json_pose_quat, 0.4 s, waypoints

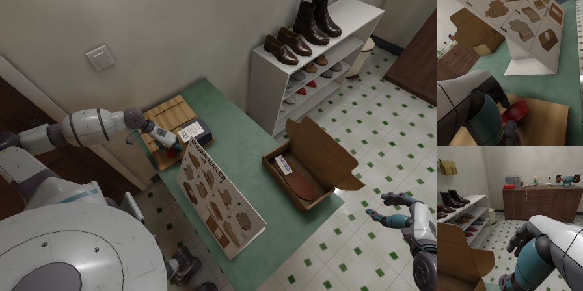R 778 -251 1029, 12 56 -82, 99 -9 8, 50, tips 21 23 153, 30 93 154, 6 93 154. L 379 494 835, 1 0 -100, -67 74 -1, 16, tips 25 -33 133, 26 -82 135, 8 -56 81. Base. Camera 306 -97 1735, 26 44 -86, 79 -61 -7
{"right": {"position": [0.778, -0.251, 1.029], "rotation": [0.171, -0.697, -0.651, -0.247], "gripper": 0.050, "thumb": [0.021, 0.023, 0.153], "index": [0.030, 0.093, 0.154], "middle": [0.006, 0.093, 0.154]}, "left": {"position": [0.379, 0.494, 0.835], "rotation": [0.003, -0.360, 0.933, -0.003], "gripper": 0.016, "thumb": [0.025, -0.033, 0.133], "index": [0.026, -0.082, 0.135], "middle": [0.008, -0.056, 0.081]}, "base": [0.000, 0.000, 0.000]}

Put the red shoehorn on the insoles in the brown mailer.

{"right": {"gripper": 0.049}, "left": {"position": [0.375, 0.494, 0.847], "gripper": 0.000, "thumb": [0.024, -0.034, 0.132], "index": [0.027, -0.078, 0.134], "middle": [0.009, -0.056, 0.081]}}
